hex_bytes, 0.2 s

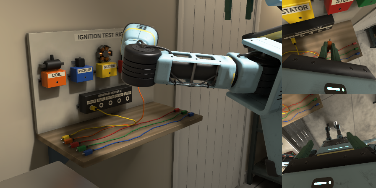R 365 30 1207, 0 100 0, 81 0 58, 110. L -22 263 1224, -13 82 56, 97 -1 24, 12. Camera 1383, 0 26 96, 100 0 0

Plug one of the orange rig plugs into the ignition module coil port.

80080080080080080000070E64F88690080B67EFEE
